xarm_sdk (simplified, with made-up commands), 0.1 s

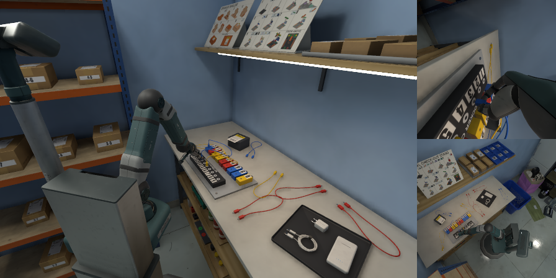R 606 -88 70, 38 -55 -74, 82 57 0, 0, tips 15 38 124, 18 60 125, 7 45 62. Base. Camera -438 -438 742, 86 25 -45, 26 -96 -3
arm.set_servo_cartesian([605.9, -87.6, 70.4, 179.8, 42.1, 124.4])
arm.set_gripper_position(0)
arm.move_thumb(14.8, 37.7, 123.6)
arm.move_index(18.1, 59.6, 125.5)
arm.move_middle(6.8, 45.0, 62.4)
base.move(0.0, 0.0, 0.0)

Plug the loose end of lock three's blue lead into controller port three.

arm.set_servo_cartesian([604.0, -86.9, 68.3, 180.1, 41.9, 124.6])
arm.set_gripper_position(4)
arm.move_thumb(19.8, 62.7, 112.6)
arm.move_index(21.1, 32.6, 112.5)
arm.move_middle(6.8, 45.0, 63.2)
